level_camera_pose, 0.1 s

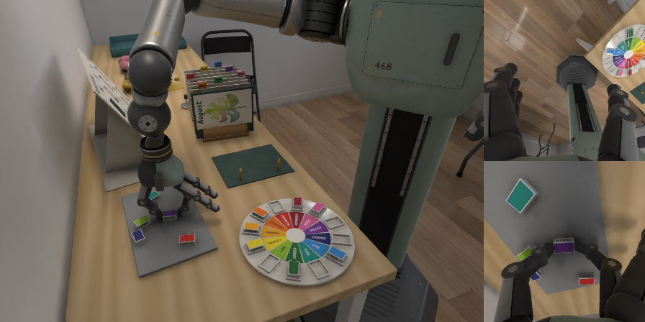R -179 486 533, 0 100 -1, 99 1 16, 28, tips 0 -24 145, 23 102 129, 0 22 147, -23 102 129. L 341 196 304, 0 100 0, -83 0 56, 126, tips 0 76 145, 23 -74 147, 0 -74 147, -23 -74 147. Base. Camera 515, -2 56 83, 100 3 0
R455622383500600499599501516028t500500500i500500500m500500500r500500500 L585549326500600500417500556126t500500500i500500500m500500500r500500500 B500500500

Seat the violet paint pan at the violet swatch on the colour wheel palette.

R455621383500600499599501516012t500505498i500495504m500489496r500495504
